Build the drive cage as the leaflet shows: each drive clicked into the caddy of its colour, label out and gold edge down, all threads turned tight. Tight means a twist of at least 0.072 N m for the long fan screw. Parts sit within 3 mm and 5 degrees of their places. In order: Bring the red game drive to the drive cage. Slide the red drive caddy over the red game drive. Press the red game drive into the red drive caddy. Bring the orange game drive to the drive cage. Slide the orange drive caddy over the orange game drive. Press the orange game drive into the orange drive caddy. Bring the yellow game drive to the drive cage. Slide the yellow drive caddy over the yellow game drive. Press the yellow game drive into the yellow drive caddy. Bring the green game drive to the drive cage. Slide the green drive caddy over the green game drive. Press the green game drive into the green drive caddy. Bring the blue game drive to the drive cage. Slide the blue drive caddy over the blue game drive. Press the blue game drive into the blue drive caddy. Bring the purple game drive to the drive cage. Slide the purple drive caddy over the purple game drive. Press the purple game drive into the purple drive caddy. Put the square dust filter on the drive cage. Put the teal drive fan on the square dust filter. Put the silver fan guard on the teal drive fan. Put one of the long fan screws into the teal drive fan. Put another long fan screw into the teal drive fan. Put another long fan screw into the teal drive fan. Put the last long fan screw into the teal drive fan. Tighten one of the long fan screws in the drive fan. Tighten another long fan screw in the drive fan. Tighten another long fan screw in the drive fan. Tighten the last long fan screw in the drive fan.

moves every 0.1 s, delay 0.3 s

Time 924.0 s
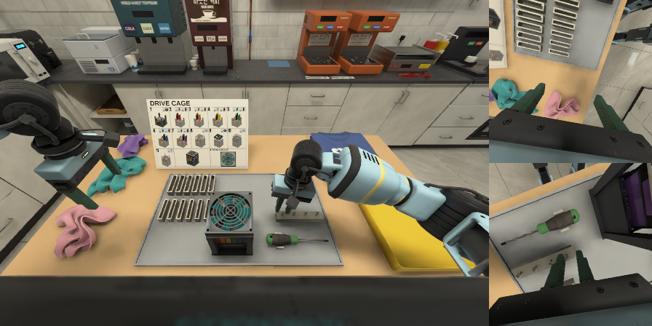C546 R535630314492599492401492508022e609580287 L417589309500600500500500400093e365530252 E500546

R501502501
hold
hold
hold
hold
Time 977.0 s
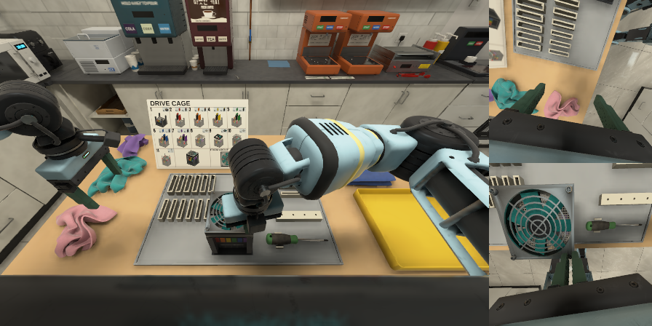C546 R507604289500600500600500500008e583552304 L416589309500600500500500400093e365530252 E500546

R500500501500553500500
R500500501500533500500
R500500501500508500510
R500500501501477500507
R500501500501453500500
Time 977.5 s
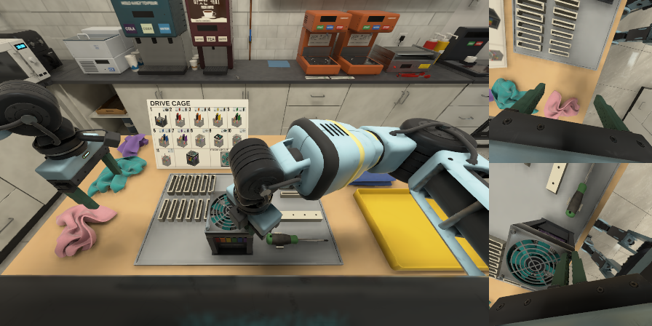C546 R507604289500600499553500415008e583553304 L416589309500600500500500400093e365530252 E500546

R500501499500444500500
R500500500500443500500
R500500500500443500500
R500500500500443500500e500494501
R500500500501442500500
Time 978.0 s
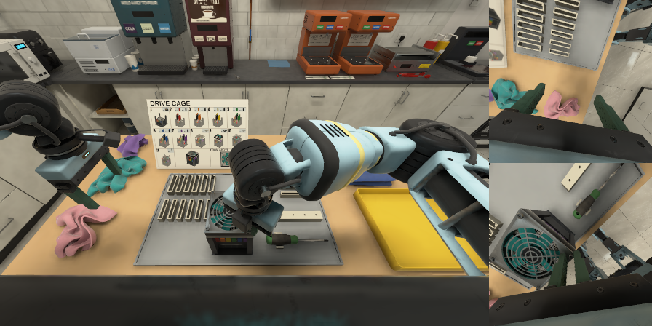C546 R507604289500600500593500464015e583553304 L416589309500600500500500400093e365530252 E500546

R500500500501442500500
R500499500500443500500
R500500500500443500500
R500500500500442500500
R500500500500442499500e500495500
